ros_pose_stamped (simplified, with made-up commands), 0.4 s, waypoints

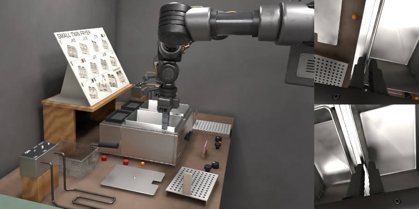R 616 -33 942, 1 -1 -100, 15 -99 1, 9. L 528 129 940, 0 -1 -100, 14 -99 1, 9. Base. Camera 106 1235 1378, 37 -88 -29, -91 -40 6
right_pose: {position: {x: 0.6155, y: -0.0334, z: 0.9423}, orientation: {x: 0.997, y: 0.074, z: 0.002, w: 0.006}}
right_gripper: {position: 0.0093}
left_pose: {position: {x: 0.5282, y: 0.1291, z: 0.9396}, orientation: {x: 0.997, y: 0.072, z: 0.000, w: 0.005}}
left_gripper: {position: 0.0092}
base: {forward: 0.0000, left: 0.0000, turn_left: 0.000}

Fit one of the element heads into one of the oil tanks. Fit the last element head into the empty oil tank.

right_pose: {position: {x: 0.6225, y: -0.0740, z: 0.9923}, orientation: {x: 0.997, y: 0.074, z: 0.001, w: 0.010}}
right_gripper: {position: 0.0493}
left_pose: {position: {x: 0.5345, y: 0.1646, z: 0.9896}, orientation: {x: 0.997, y: 0.071, z: -0.001, w: 0.004}}
left_gripper: {position: 0.0492}
base: {forward: -0.0004, left: 0.0000, turn_left: 0.000}
